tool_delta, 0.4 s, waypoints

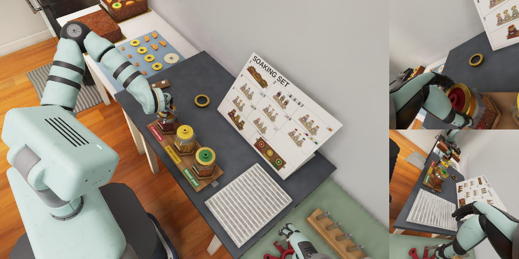R 257 693 77, 0 100 0, -9 0 100, 67, tips 13 0 104, 20 79 106, 6 79 106. L -91 777 583, 0 100 0, -16 0 -99, 63, tips 13 -2 105, 20 -77 105, 5 -78 105. Base. Camera 1745, 2 84 54, 100 -2 0

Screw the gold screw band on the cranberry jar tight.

R502501499500500500501t500500500i500500500m500501500 L498500501499500600485t501478499i499512500m500512499 B500500500
